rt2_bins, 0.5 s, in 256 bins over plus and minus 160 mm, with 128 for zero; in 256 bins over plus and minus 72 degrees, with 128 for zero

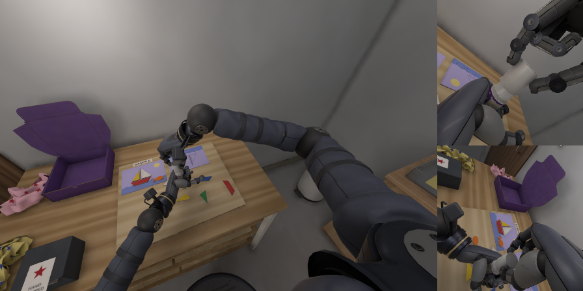R 489 6 210, 0 0 -100, 57 82 0, 14, tips 15 28 124, 15 68 125, 7 45 63, -10 43 56, -22 42 51. L 501 -63 130, 17 -98 -6, -98 -17 4, 9, tips 15 -12 124, 20 -37 69, 5 -35 68, -9 -32 62, -28 -85 109. Base. Camera 128 -26 633, 67 -22 -71, -32 -95 0

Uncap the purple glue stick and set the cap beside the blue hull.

0 128 128 145 128 128 128 255 132 156 116 133 100 115 127 126 132 128 125 132 129 127 131 128 128 128 128 128 128 223 128 128 128 128 128 128 128 128 128 128 128 128 128 128 128 128 128 128
